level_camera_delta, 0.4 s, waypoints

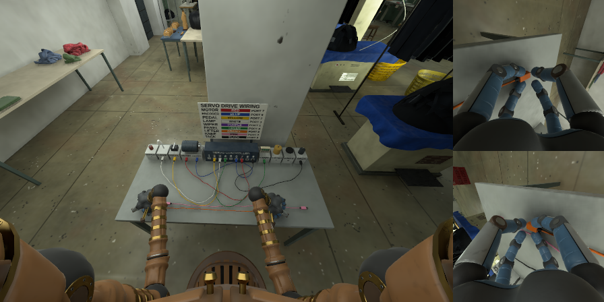R 329 945 322, 64 77 -2, -53 45 72, 23, tips 0 -20 179, 22 0 180, -1 23 180, -21 0 179. L -516 947 349, -64 77 3, -58 -46 -67, 25, tips 0 22 179, 23 0 179, -1 -23 179, -23 0 179. Base. Head 0 50. Camera 973, 0 77 64, 100 0 0

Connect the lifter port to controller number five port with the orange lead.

R500497500500500500477t500505495i487501492m501488492r512500493 L500498501500500500475t500492495i487500492m501514492r514500492
